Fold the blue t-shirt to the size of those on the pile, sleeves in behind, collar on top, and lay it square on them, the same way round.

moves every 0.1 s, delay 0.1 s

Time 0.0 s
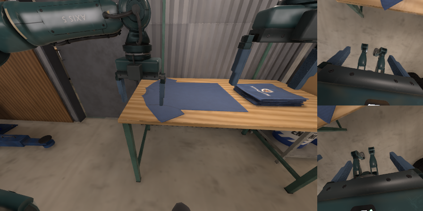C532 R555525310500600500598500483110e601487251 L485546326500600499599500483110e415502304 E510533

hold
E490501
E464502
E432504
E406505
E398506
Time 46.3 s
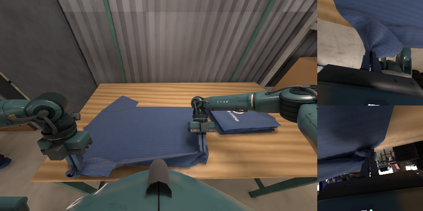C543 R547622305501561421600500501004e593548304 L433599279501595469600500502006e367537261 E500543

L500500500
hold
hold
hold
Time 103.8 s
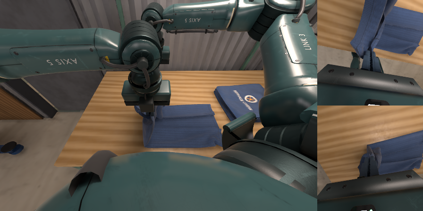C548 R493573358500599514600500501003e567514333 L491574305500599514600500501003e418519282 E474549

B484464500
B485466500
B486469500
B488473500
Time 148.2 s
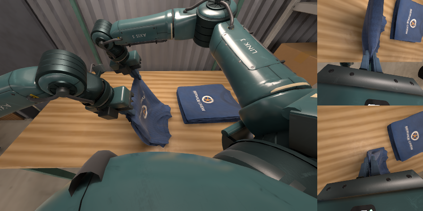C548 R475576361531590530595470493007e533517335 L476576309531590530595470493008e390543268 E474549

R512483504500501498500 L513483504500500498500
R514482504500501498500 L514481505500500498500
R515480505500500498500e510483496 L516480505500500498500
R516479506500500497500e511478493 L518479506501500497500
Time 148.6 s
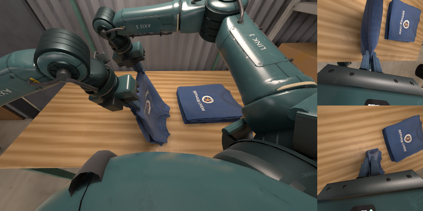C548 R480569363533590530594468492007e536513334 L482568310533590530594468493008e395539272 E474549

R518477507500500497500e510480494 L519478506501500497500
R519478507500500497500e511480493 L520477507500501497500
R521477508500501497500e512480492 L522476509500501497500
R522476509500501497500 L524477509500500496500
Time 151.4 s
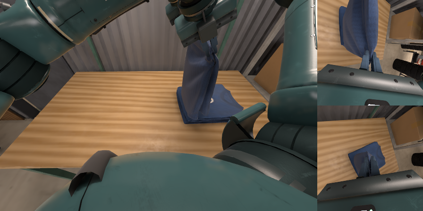C548 R533536385555578530583446489007e565497325 L537535333555578530583445489008e443519287 E474549

L500499499
hold
hold
hold
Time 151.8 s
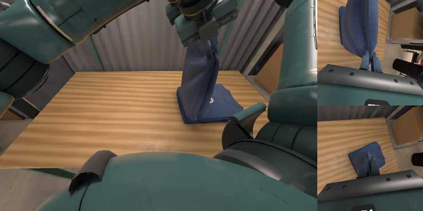C548 R533536385555578530583446489007e565497325 L537535333555578530583445489008e443519287 E474549

hold
hold
hold
hold
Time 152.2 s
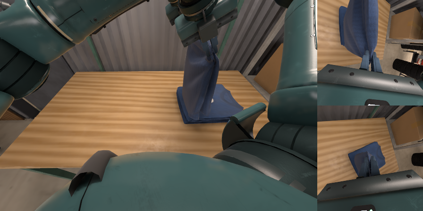C548 R533536385555578530583446489007e565497325 L537535333555578530583445489008e443519287 E474549

hold
hold
hold
hold
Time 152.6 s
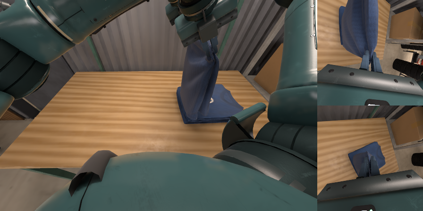C548 R533536385555578530583446489007e565497325 L537535333555578530583445489008e443519287 E474549

hold
hold
hold
hold
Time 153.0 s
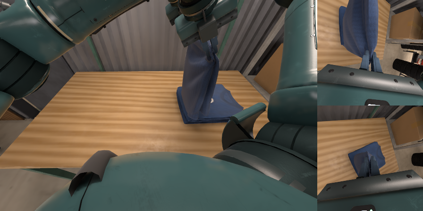C548 R533536385555578530583446489007e565497325 L537535333555578530583445489008e443519287 E474549

hold
B500499500
B499496500
B498493500
B496489500
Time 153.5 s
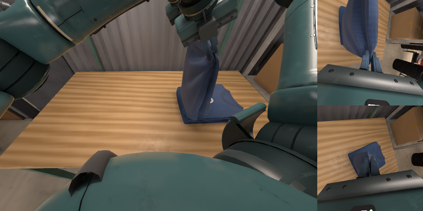C548 R533536385555578530583446489007e565497325 L537535333555578530583445489008e443519287 E474549

B495485500
B494480500
B493477500
B492474500
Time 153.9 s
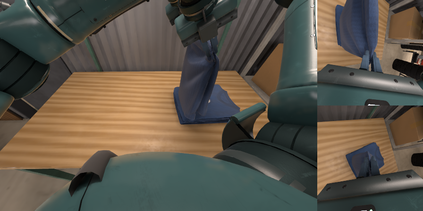C548 R533536385555578530583446489007e566497325 L537535333555578530583445489008e444519287 E474549

B491472500
B490469500
B489466500
B489464500
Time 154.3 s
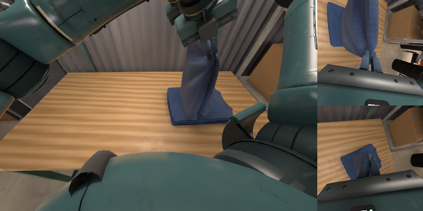C548 R533536385555578530583446489007e567497325 L537535333555578530583445489008e445519287 E474549

B489463500
B488462500
B488461500
B487459499
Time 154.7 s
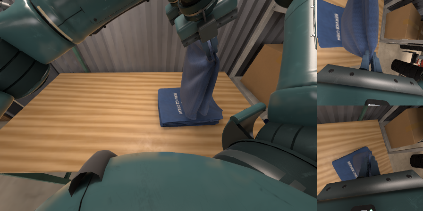C548 R533536385555578530583446489007e567497325 L537535333555578530583445489008e445519287 E474549

B487459499
B487460500
B488461500
B488461500
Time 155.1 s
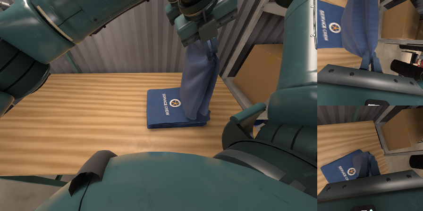C548 R533536385555578530583446489007e567497325 L537535333555578530583445489008e445519288 E474549

B488462500
B489464500
B490466500
B490469500
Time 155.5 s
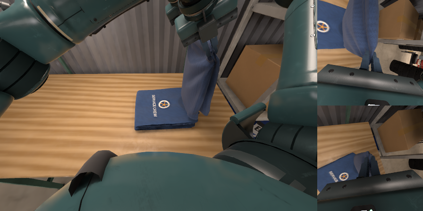C548 R533536385555578530583446489007e566497325 L537535333555578530583446489008e444519288 E474549

B491471500
B492474500
B493477500
R499500501 B494481500
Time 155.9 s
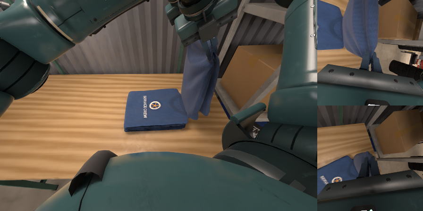C548 R533536385555578530583446489007e565497325 L537535333555578530583445489008e444519287 E474549

B495485500
B496489500
B498492500
B499496500
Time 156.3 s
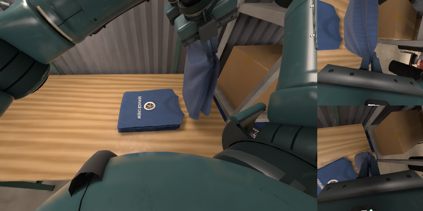C548 R533536385555578530583446489007e565497325 L537535333555578530583445489008e443519287 E474549

hold
hold
hold
hold
